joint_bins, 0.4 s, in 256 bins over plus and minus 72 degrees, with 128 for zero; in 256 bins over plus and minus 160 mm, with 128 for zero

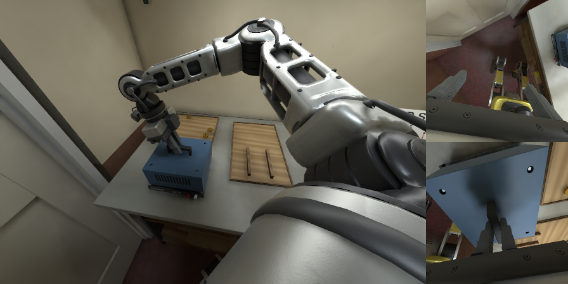R joints 108 33 -115 93 -70 94 16, 420 -198 128, -27 -21 -94, 62 -78 0, 14. L joints 155 50 -111 116 -41 100 -117, 283 192 366, 0 0 -100, 0 -100 0, 110. Torso joints 350. Base. Head -42 42. Camera 102 -57 450, 55 -50 -67, -67 -74 0

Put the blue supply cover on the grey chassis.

126 128 127 128 127 126 128 0 128 128 128 128 128 128 128 255 128 128 128 128 128 128
